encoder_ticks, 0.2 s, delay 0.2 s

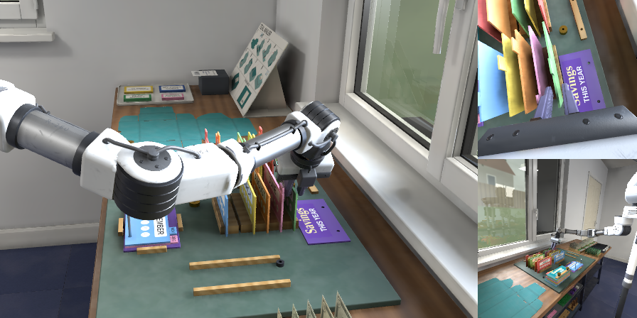R joints 34 71 -80 72 94 -76 -57, 854 131 104, 0 50 -86, 100 0 0, 19. Torso joints 671. Base. Camera 540 -859 627, 17 90 -40, 98 -18 2
2438,2857,1135,2868,3118,1185,1404,19,671,0,0,2048

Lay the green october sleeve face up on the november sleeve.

2439,2855,1116,2867,3116,1204,1405,0,671,0,0,2048
